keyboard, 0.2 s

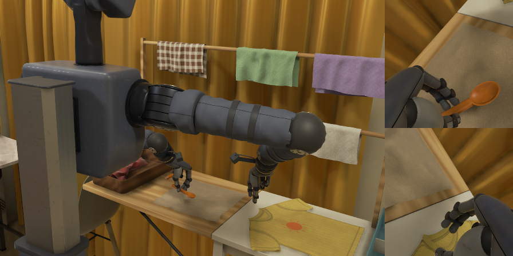R 231 577 1174, 0 100 0, 1 0 100, 30, tips 15 24 124, 24 69 125, 6 69 125, -10 40 66, -21 39 60. L -19 621 1315, 0 100 -1, -76 0 -65, 9, tips 15 -34 125, 24 -58 126, 6 -59 125, -10 -42 56, -22 -42 51. Base. Camera 680, 1 28 96, 100 -4 0

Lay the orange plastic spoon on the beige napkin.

R> d2 s3 e1 L> d14 f3 s7 q6 x9
